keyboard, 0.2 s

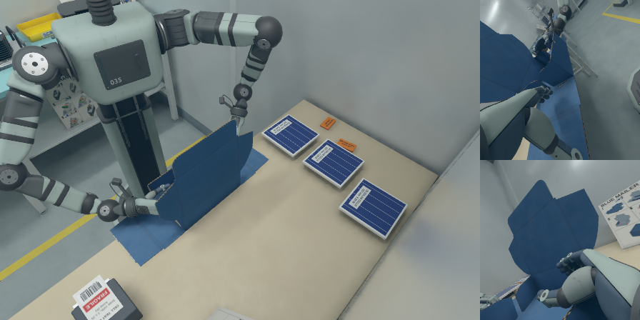R -198 827 566, 73 8 67, 67 -29 -69, 50, tips 19 9 105, 17 72 105, 4 72 105, -8 74 102. L -20 888 833, 0 100 -7, 32 7 95, 81, tips 13 31 89, 18 -110 90, 4 -110 91, -11 -111 87. Base. Camera 1710, 1 76 65, 100 -2 0

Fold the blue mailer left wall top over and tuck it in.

R> d1 w1 z2 L> a21 f15 w39 k8 q2 j1
